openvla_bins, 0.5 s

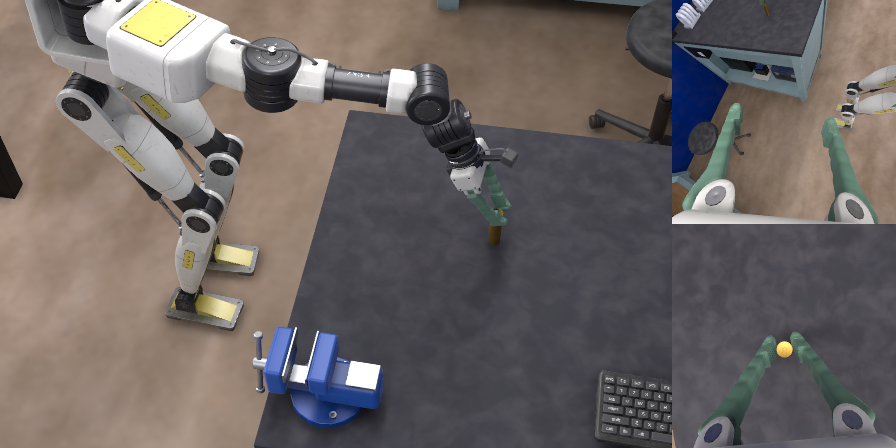R 321 -23 1935, 49 64 59, -30 76 -57, 22. L -47 -925 2259, 30 94 17, -92 24 30, 124. Camera 2518, -6 -62 -79

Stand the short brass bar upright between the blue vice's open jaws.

87 121 65 128 137 140 0 128 128 128 128 128 128 255
